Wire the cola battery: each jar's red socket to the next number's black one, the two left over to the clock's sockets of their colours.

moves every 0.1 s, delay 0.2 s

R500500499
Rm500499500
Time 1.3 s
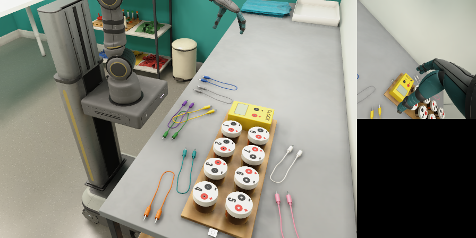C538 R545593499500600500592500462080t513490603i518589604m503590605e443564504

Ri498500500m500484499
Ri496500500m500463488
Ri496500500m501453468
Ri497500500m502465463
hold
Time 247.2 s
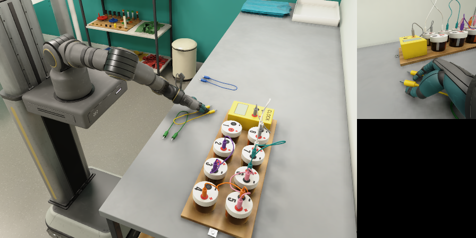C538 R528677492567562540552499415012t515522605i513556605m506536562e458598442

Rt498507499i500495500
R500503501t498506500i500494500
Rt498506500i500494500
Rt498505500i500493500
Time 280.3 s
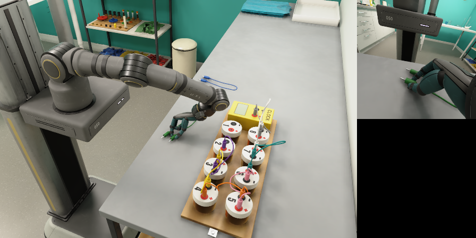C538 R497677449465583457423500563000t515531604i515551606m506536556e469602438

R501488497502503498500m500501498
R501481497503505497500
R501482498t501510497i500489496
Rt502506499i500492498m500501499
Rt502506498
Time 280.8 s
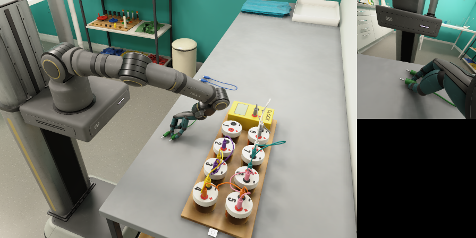C538 R497675448465584459424500565000t513531604i515551606m506537553e468599437

Rt502507498i501493498m500500501
hold
hold
hold
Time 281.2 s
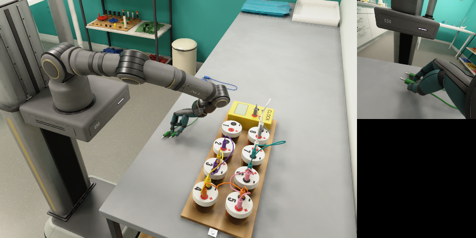C538 R497672448465585461425500567001t514530605i513551606m506538553e468597435

hold
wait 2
R503488497504506497500
R508476494508512493500
R513464490512520488500
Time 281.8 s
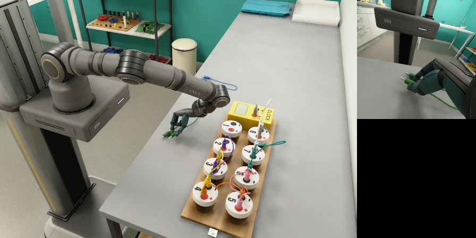C538 R497672448465585461425500567001t515530605i513551606m506537554e468597435

R517460487514524484500
R519459485514527481500
R520459484514529479500
R520459484513529478500
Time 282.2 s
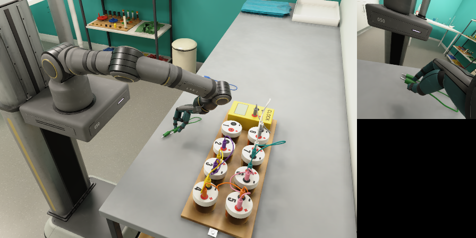C538 R500664446469591474437500578001t515530605i513551606m506537554e463590428

R520459485511529477500t501509497i501491497e458469466
R520459486509529476500t501508497i501492497
R520460486507529475500
R519464487505529474500t500507498i501493498
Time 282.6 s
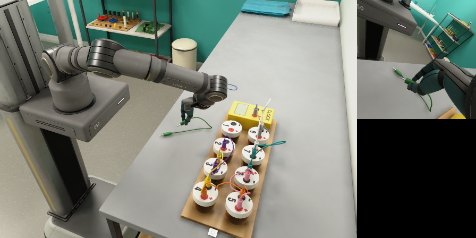C538 R507652442486599494463500593001t515530605i513551606m506537554e452580418

R517469488504529474500
R515477490502529474500
R514485491500529474500t500509497i501491497
R513492492497530475500t500507498i501493498m500500499
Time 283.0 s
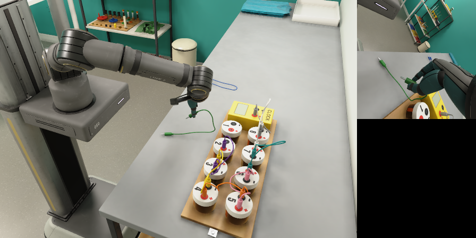C538 R514641439512599500493501600001t515530605i513551605m506537554e438571411

R512497493496530475500t500508498i501492498
R512500494494530475500t500507498i501493498
R513502495492529475500t501509497i502491497
R516504493489529476500t501507498i501493498
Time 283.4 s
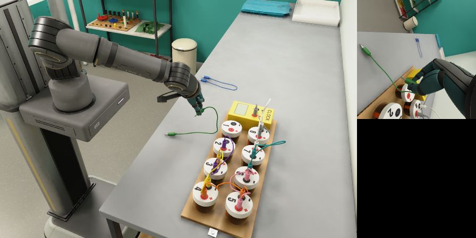C538 R519637436536593490524501597001t514530605i513551606m506537553e425563410

R521507492488528477500t501509497i501491497
R528512488487527479500t500510497i501490497
R534517485487526481500t501512496i502489496
R537522482487524483500t501513495i502487495
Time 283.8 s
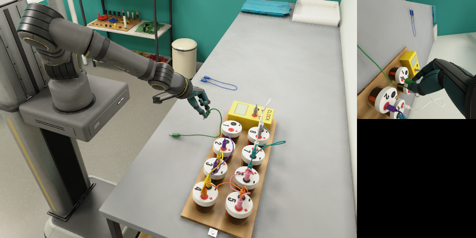C538 R523638433552579468552501585001t515530605i513551605m506537553e422558414

R536525483487521486500t501515495i502486495e550517519
R529526485489516490500t501515494i503485494
R522524489491512493500
R513517493
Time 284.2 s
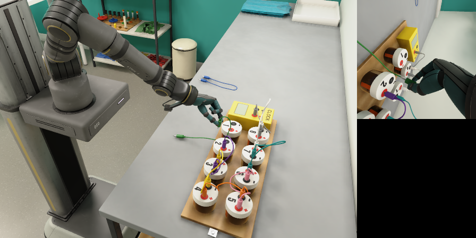C538 R534643428553564445572499569001t515531605i513550605m506537553e435558422

Rt500513496i501487496
Rt500508497i500492497
Rt500507498i500493498
hold
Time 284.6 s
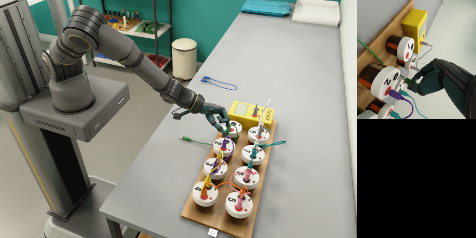C538 R539649425551556435579500561001t515531604i514550605m506537553e444563423

Rm500500501
R500500500
hold
hold
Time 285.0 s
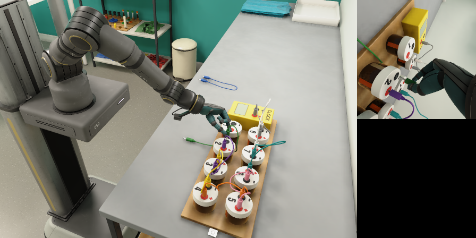C538 R539650425551556434579500561001t514530605i513551606m506537553e444564423

hold
hold
hold
R500500500499500500500
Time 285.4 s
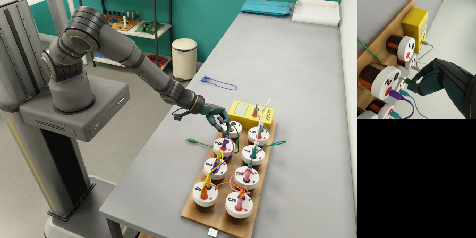C538 R539650425551556434579500561001t514530605i513551606m506537554e444564423

R500503500496500500500
R499507500494500499500
R499509500494500499500
R499510500
R500507500
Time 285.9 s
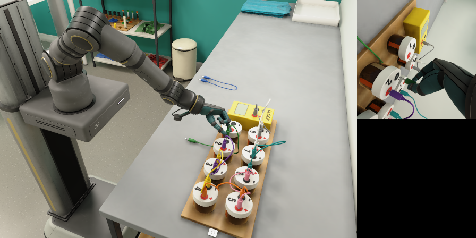C538 R539650425551554433579502561001t514530605i513551606m506537554e445564423

hold
hold
hold
hold
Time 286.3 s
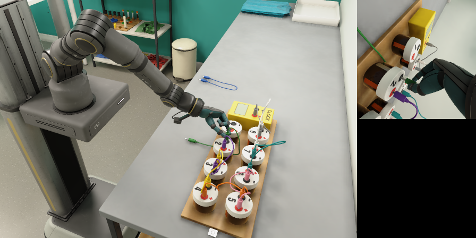C538 R539653425551551431579503561001t514530605i513551606m506537554e447566423

Rt501511496i502489496
R500500499t501512496i502488496
R499504499m500500499
R499507499
R499509499
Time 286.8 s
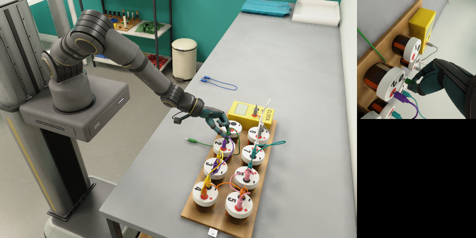C538 R539653425551551431579503561001t514530604i513550605m506537554e447566423

R499508499t501513495i502487495
R500507499t503515495i503484494
R500504499t503518493i503482492
Rt503520492i504480491
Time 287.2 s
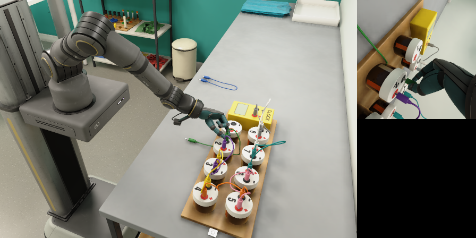C538 R539655425551551431579503561001t514531604i513550605m506537553e448567423

Rt503522491i504478490
Rt504525489i505476489
hold
Rt503519492i503481492
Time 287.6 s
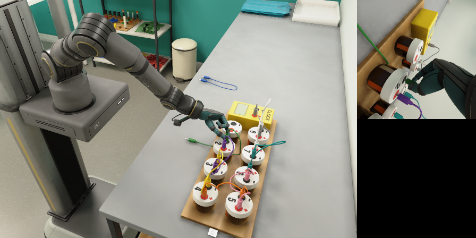C538 R539655425551551431579503561000t513531604i513550605m506537553e448568423

Rt501506498i501493498
Rt500499500i498500500
Rt500498500i494502499
Rt501498500i498502500
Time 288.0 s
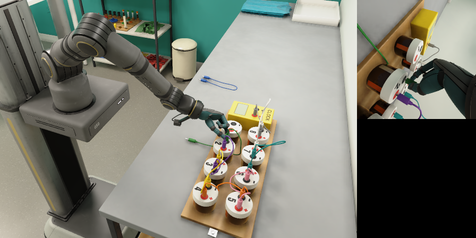C538 R539655425551551431579503561000t513531604i519550606m506537553e448568423

Rt501498500i499502500
Rt500493500i499505500m500500501
Ri500506500m500498503
Ri500504500m500499506
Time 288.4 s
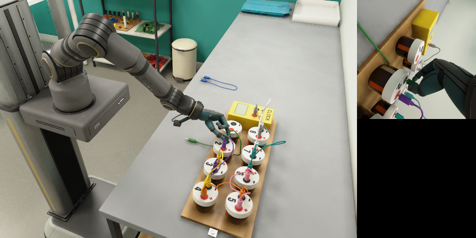C538 R539656425551552431579503561004t513529605i513553606m506537553e448568423

Rt500497500i500501500m499501506
Rm499500505
R498498502t500499500m500500504
R496496504m500500502
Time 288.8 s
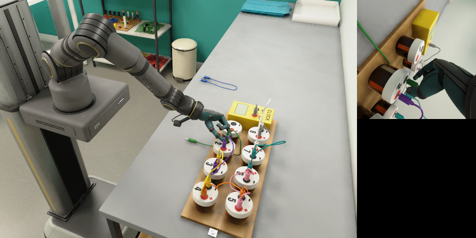C538 R539656425551552431579503561012t513522604i513558606m506536558e448568423

R492492510501500501500m500500502
R487488515502499502500
R483485520506497505500m500500501
R481484521510495508500
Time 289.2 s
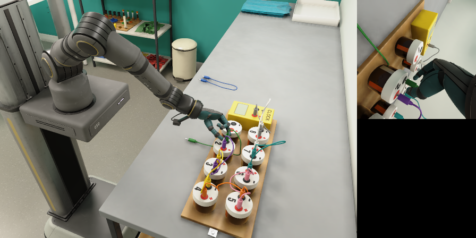C538 R538655426551552431579503561013t513522604i513558605m505536562e448567423

R481487518515492513500
R483492513520490517500
R485497508523488521500
R486500505524487524500
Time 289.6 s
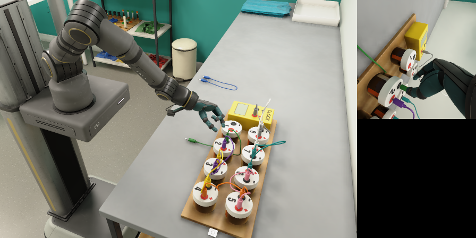C538 R533651432550560438576503565012t513522604i513558605m505536562e442560426

R488501503524486526500
R488503502523485528500
R490505502523485529500e510516489
R490507502522485530500
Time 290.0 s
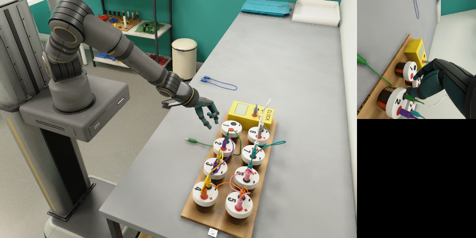C538 R528651436540583461567502574012t513522604i513558605m505536562e436558422

R491509503521486530500
R492510504520486531500
R492512504518486532500
R492514504516486532500
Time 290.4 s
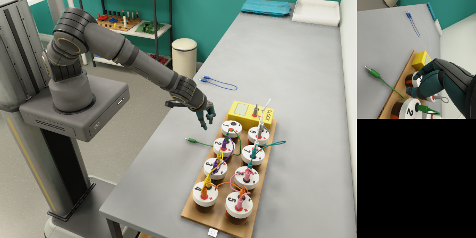C538 R525653437517598488554501584012t513522604i513558605m505536562e440564418

R491518503513487531500
R491521504511488528500
R491524503508491522500
R492524504506493516500
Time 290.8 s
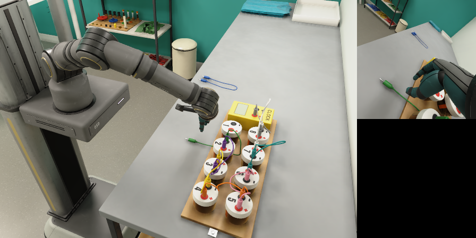C538 R522658439485599507541500591012t513522604i513558605m505536562e451577419

R494518502503496510500
hold
hold
hold
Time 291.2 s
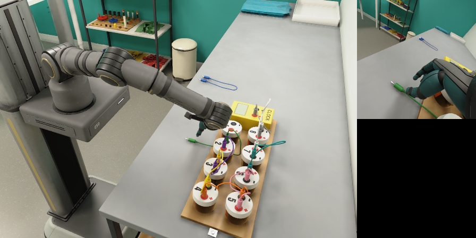C538 R519664441465593512533500594012t513522604i513558605m505536562e459590421

hold
R497504501500501499500
R494509502500503498500
R489516503499506496500
R486522503499507496500
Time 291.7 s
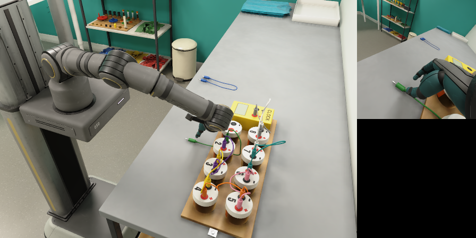C538 R518666441463592512532500595012t513522604i513558605m505536562e460591422

R487524502498507496500
R490523502
R495520501
R497516501500501499500
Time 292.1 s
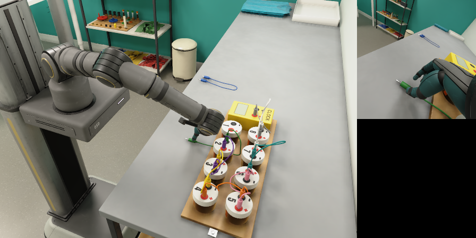C538 R515672442467593514538500592012t513522604i513558605m505536562e457589419

R499511500
hold
hold
Rt499500500
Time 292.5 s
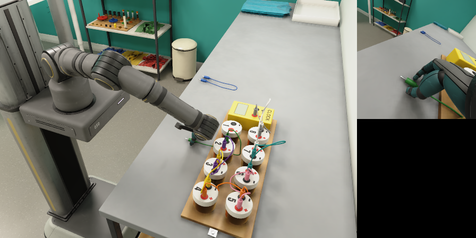C538 R514677442469594514540500592013t513521604i513557605m505536562e456590418

hold
Ri499499500
Rt499502500i499497500
Rt499505500i500495500
Ri500494500
Ri500493500
Rt500505500i501493500
